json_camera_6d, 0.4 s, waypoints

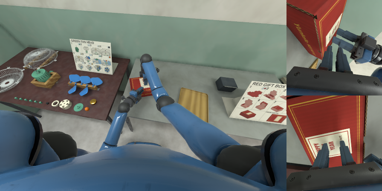R 17 -115 816, -1 54 84, 18 83 -53, 30. L -13 -48 754, 49 -57 65, -5 -77 -64, 14. Base. Camera 729, 0 -54 -84
{"right": {"position": [0.017, -0.115, 0.816], "rotation": [0.984, -0.149, 0.100, 0.180, 0.831, -0.526], "gripper": 0.030}, "left": {"position": [-0.013, -0.048, 0.754], "rotation": [-0.868, -0.279, 0.411, -0.053, -0.770, -0.635], "gripper": 0.014}, "base": [0.000, 0.000, 0.000]}

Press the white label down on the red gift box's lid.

{"right": {"position": [0.022, -0.091, 0.818], "rotation": [0.983, -0.150, 0.102, 0.181, 0.829, -0.529], "gripper": 0.044}, "left": {"position": [-0.012, -0.048, 0.754], "rotation": [-0.868, -0.280, 0.409, -0.051, -0.771, -0.635], "gripper": 0.014}, "base": [0.000, 0.000, 0.000]}
